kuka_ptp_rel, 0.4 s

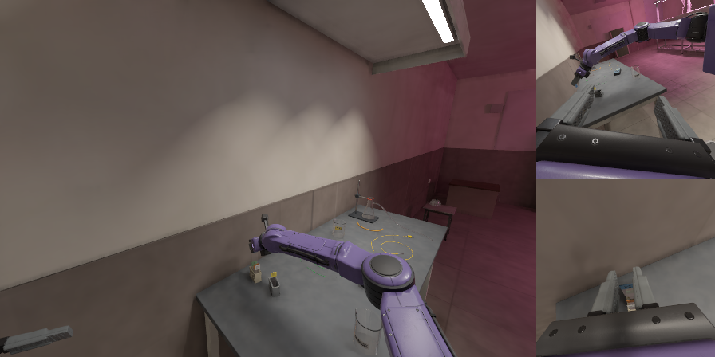R joints 112 57 58 69 -96 -36 -133, 743 -491 1023, 81 -16 -57, -19 -98 0, 24. L joints 123 37 42 86 58 -86 68, 518 58 1124, -25 -97 -7, -86 26 -43, 94. Torso joints 718. Base. Camera 124 -59 1487, 76 -61 -23, -63 -78 0

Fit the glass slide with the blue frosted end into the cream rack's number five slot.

R: PTP_REL {A1 -2.82, A2 0.03, A3 1.65, A4 -0.20, A5 -2.79, A6 1.03, A7 1.48}
R: GRIP(21.7)
L: PTP_REL {A1 -0.28, A2 -0.08, A3 0.01, A4 -0.25, A5 0.05, A6 -0.16, A7 -0.04}
SET_torso({t1 1.1})
